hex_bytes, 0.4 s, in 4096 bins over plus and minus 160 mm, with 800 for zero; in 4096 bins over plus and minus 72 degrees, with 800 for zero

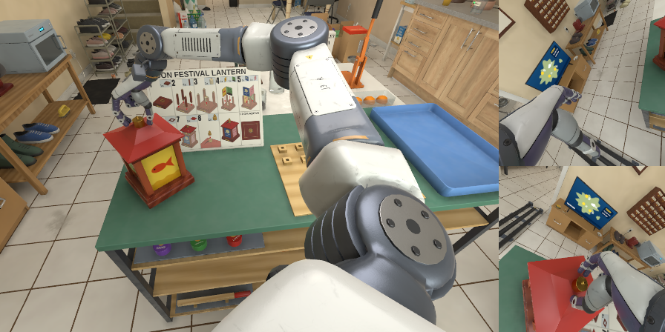R -308 372 565, 0 100 -1, -100 0 2, 47, tips 15 16 124, 23 78 125, 6 77 125, -10 40 63, -22 39 58. L -472 348 193, 0 100 0, 81 0 -58, 96, tips 15 12 123, 21 -106 124, 4 -106 125, -13 -107 122, -28 -104 102. Base. Head -54 44. Camera 621, 0 69 72, 100 0 0

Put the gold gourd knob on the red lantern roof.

80D7FA60480080080084280080080080080080080080080080080180C800800800800800800800800800000800800800800800800800800800800800800800800800800800800800800
